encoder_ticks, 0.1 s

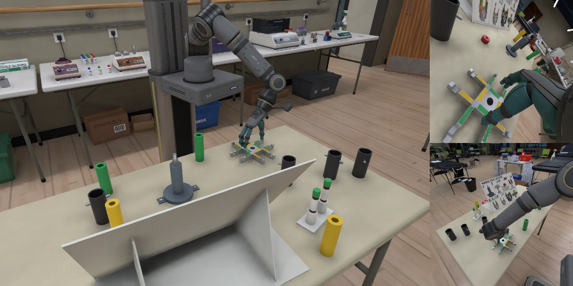R joints 33 58 41 96 -81 73 143, 490 -106 51, 0 0 -100, -8 -100 0, 76, tips 13 -5 104, 18 83 106, 3 84 105. Torso joints 564. Base. Camera 1045 -795 542, -65 58 -49, 68 74 -1
2418,2713,2517,3142,1125,2879,3678,76,13,-5,104,18,83,106,3,84,105,564,0,0,2048

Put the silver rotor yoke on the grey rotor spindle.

2413,2732,2512,3136,1116,2878,3692,76,13,-5,104,18,83,105,3,84,105,563,0,0,2048
